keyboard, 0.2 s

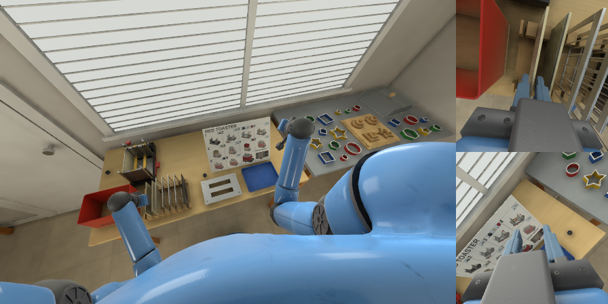R 274 544 506, 11 73 68, 92 19 -35, 40. L -422 795 223, -7 96 25, 96 0 27, 14. Base. Camera 914, 0 83 56, 100 0 0

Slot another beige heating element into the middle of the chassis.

L> r1 x14
